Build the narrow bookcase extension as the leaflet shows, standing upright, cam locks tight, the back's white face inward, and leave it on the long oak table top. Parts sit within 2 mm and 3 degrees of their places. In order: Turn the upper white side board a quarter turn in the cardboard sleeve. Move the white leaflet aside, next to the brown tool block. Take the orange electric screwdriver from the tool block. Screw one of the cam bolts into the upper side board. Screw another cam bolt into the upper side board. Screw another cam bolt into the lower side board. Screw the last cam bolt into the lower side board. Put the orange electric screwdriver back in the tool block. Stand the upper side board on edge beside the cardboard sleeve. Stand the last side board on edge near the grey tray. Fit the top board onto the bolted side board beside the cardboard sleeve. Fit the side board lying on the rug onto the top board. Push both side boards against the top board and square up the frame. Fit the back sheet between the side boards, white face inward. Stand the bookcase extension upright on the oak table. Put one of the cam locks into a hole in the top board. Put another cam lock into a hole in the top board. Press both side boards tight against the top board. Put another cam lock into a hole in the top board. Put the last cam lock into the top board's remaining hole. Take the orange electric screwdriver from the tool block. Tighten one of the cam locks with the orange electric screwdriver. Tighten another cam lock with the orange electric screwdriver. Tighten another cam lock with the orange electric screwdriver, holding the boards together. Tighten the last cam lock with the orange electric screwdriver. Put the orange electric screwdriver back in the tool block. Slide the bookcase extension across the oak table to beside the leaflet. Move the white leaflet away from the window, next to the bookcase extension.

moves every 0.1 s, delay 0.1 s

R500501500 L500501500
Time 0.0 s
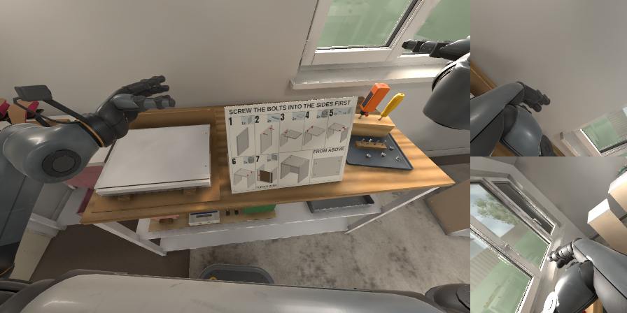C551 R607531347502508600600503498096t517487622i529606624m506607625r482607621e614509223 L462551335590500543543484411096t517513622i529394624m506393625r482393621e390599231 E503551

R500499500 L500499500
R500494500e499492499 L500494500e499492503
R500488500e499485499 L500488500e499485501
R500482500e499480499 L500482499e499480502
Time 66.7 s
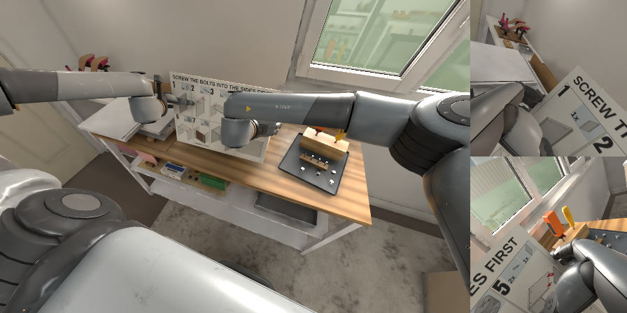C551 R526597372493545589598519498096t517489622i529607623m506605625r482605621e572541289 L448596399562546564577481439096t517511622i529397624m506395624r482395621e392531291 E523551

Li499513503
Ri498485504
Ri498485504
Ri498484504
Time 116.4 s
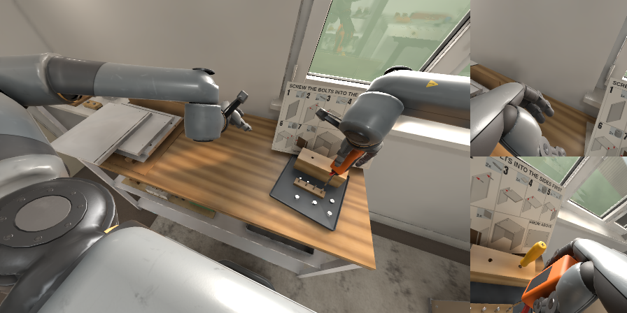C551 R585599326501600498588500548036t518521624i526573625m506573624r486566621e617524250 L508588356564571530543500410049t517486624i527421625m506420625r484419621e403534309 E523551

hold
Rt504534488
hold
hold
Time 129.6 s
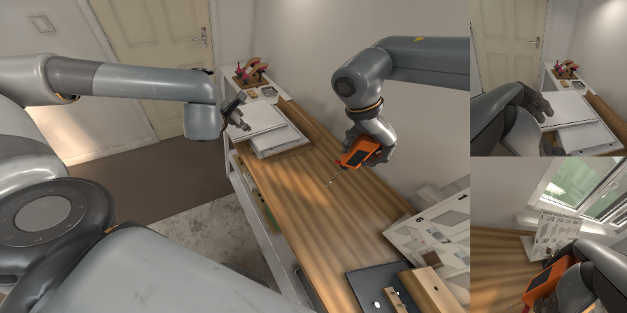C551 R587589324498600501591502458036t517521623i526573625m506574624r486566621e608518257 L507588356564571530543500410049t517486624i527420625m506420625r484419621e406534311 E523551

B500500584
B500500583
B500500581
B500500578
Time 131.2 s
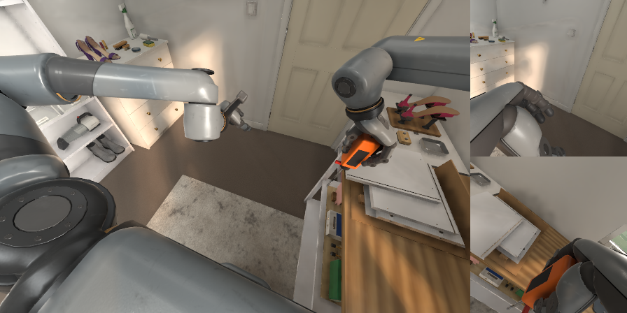C551 R587589324498600501591502458036t517521623i526573625m506574624r486566621e607518260 L508588356564571530543500410049t517486624i527420625m506420625r484419621e404534309 E523551

R501500498 B500500510
hold
B505500500
B513500499
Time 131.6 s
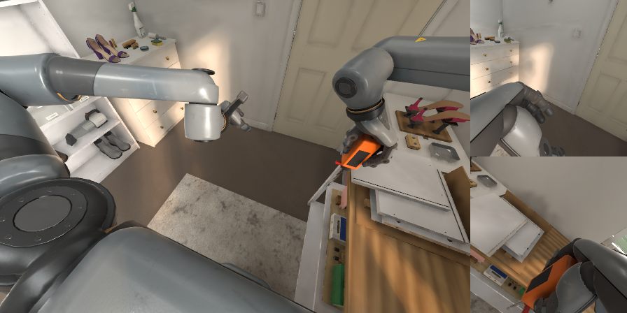C551 R587589324498600501591502458036t517521623i526573625m506574624r486566621e607518261 L508588356564571530543500410049t517486624i527420625m506420625r484419621e403534308 E523551

B521500499
B529500499
B537500500
B544500500
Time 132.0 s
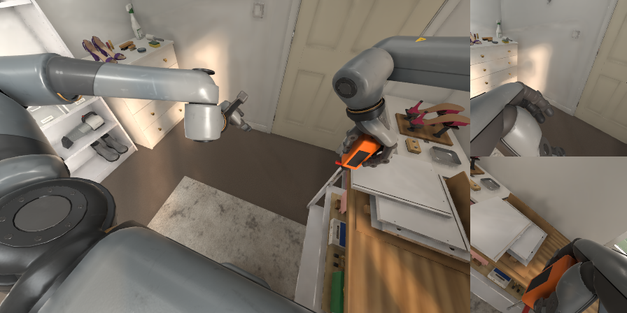C551 R588589324498600501591502458036t517521623i526573625m506574624r486566621e606518259 L508587356564571530543500410049t517486624i527420625m506420625r484419621e402534307 E523551

B549500500
L501501501 B555500500
B559500500
B562500500
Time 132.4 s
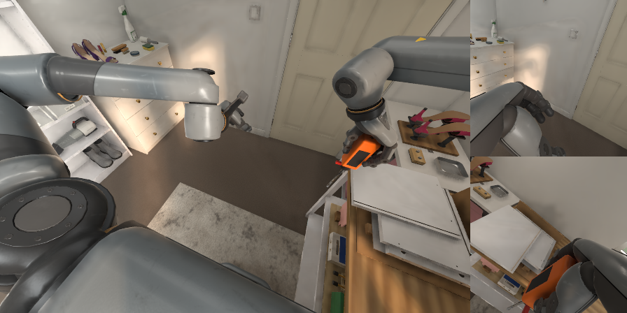C551 R587589324498600501591502458036t517521623i526573625m506574624r486566621e606518258 L508587356564571530543500410049t517486624i527420625m506420625r484419621e402534306 E523551

B564500500
B566500499
B567500499
B566500500
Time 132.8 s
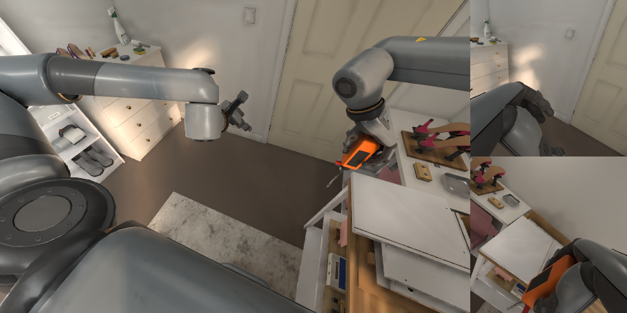C551 R587589324498600501591502458036t517521623i526573625m506574624r486566621e605518257 L508588356564571530543500410049t517486624i527420625m506420625r484419621e402534305 E523551

B563500500
B560500500
B556500500
B551500500
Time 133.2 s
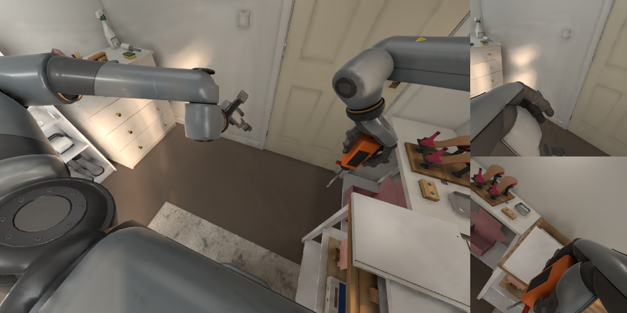C551 R587589324498600501591502458036t517521623i526573625m506574624r486566621e605517257 L508588356564571530543500410049t517486624i527420625m506420625r484419621e402534305 E523551

B545500500
B538500500
B531500500
B523500500
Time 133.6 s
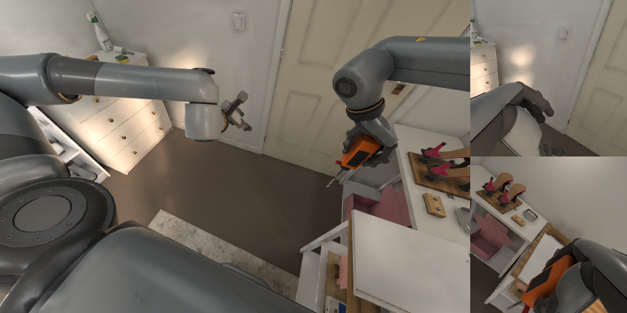C551 R587589323498600501591502458036t517521623i526573625m506574624r486566621e606517258 L508588356564571530543499410049t517486624i527420625m506420625r484419621e402534306 E523551

B515500500
B507500499
B501500493
B499500479
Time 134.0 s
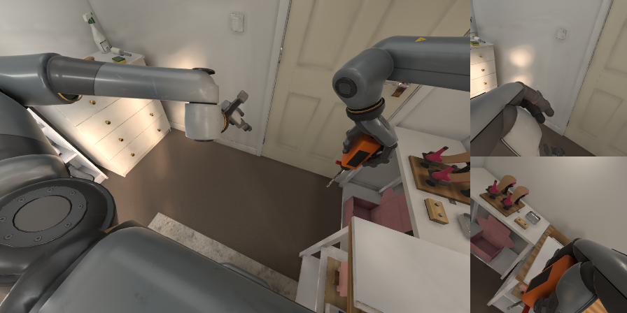C551 R587589323498600501591502458036t517521623i526573625m506574624r486566621e606517260 L508588356564571530543499410049t517486624i527420625m506420625r484419621e403534308 E523551

B500500462
R503500499 L503501499 B500500446
B500500437
R503501499 B500500432
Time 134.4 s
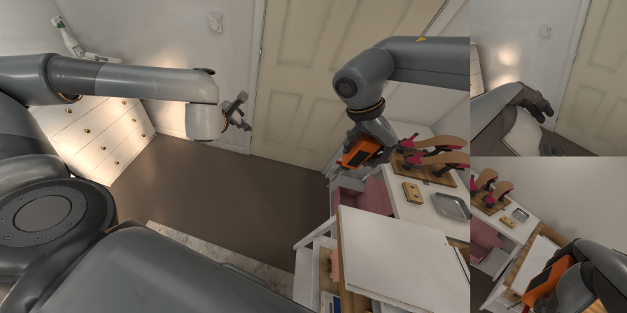C551 R588589324498600501591502458036t517521623i526573625m506574624r486566621e606517263 L508588356564571530543499410049t517486624i527420625m506420625r484419621e401534306 E523551

B500500432
B500500437
B500500447
B500500460
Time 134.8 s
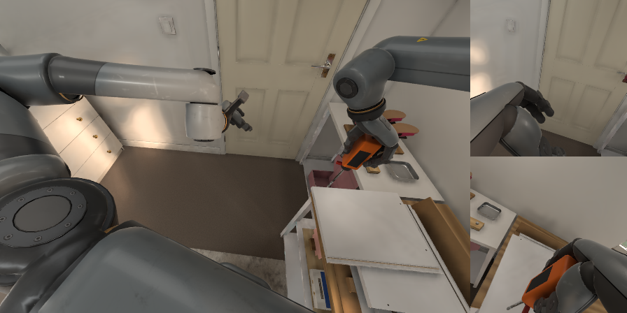C551 R588589323498600501591503458036t517521623i526573625m506574624r486566621e606518263 L508587356564571530543500410049t517486624i527420625m506420625r484419621e401534307 E523551

B500500476
R498500501 L498501500 B500500492
R497499501 L497501500
hold
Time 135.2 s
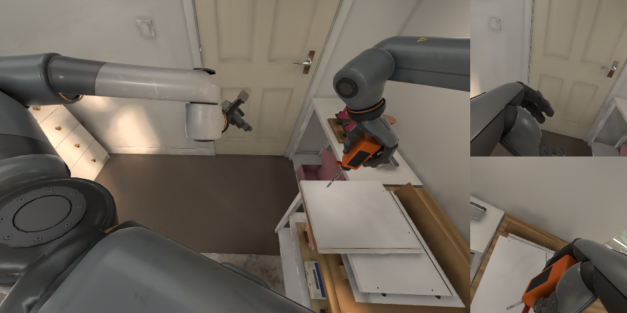C551 R587589324497600501591503459036t517521623i526573625m506574624r486566621e606518260 L508588356564571530543500410049t517486624i527420625m506420625r484419621e403534309 E523551

hold
hold
hold
hold
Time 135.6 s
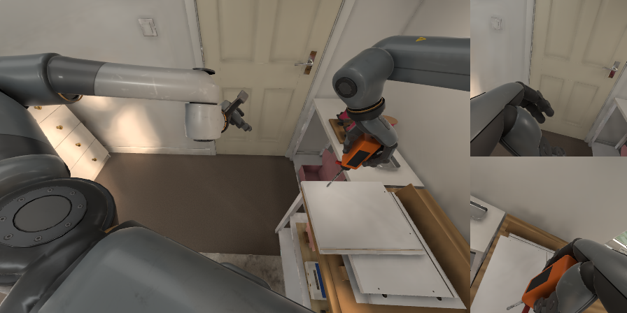C551 R587589324498600501591502458036t517521623i526573625m506574624r486566621e607518261 L508588356564571530543500410049t517486624i527420625m506420625r484419621e403534309 E523551

hold
hold
E497500
E482500
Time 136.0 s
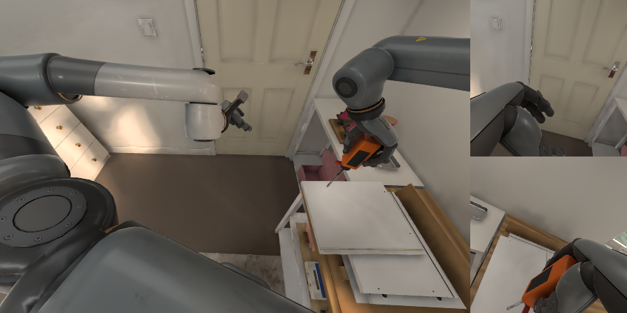C551 R587589324498600501591502459036t517521623i526573625m506574624r486566621e607518261 L508588356564571530543500410049t517486624i527420625m506420625r484419621e403534309 E523551

E457499
E426498
E395497
E370497
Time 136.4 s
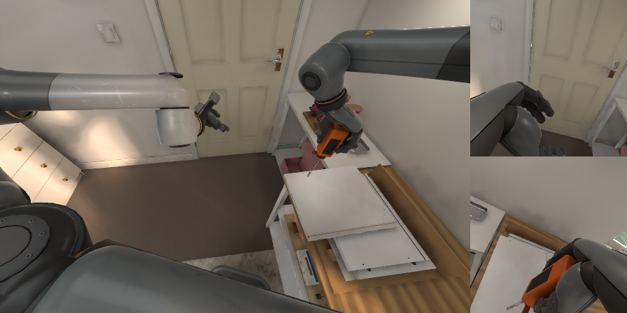C551 R567589339498600500597502478036t517521623i526573625m506574624r486566621e598518281 L482588354557571542560500420049t517486624i527420625m506420625r484419621e389534287 E511551

E351497
E342497
E341497
E350497
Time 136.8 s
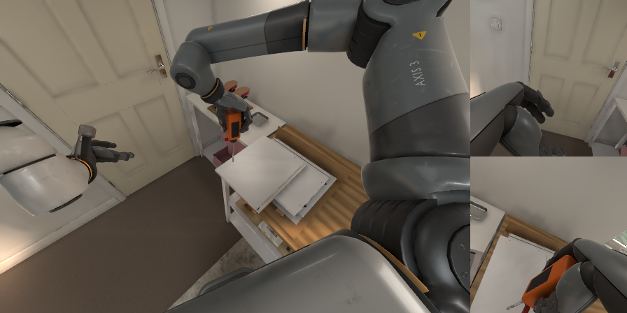C550 R489589356498600499591502540036t517521623i526573625m506574624r486566621e549518329 L412588318520571568596500472049t517486624i527420625m506420625r484419621e378534208 E474550

E367497
L500501499 E391497
R500500499 E422498
E455499
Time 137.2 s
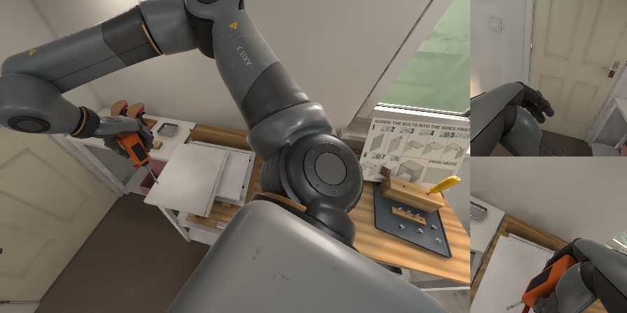C549 R424590330499600498556502583036t517521623i526573625m506574624r486566621e489518338 L379588256481571568596500528049t517486624i527420625m506420625r484419621e409535145 E442549

hold
hold
hold
hold
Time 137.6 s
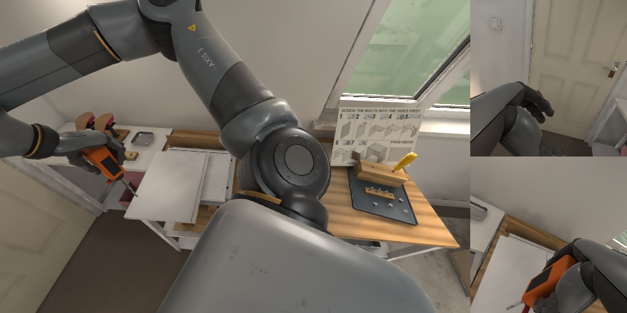C549 R413590320499600498546502589036t517521623i526573625m506574624r486566621e477518336 L377588243473571565592500538049t517486624i527420625m506420625r484419621e419535136 E436549

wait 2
R500501509500498500500
R499503519500496500500
R499505529500495500500
R498506537500493500500
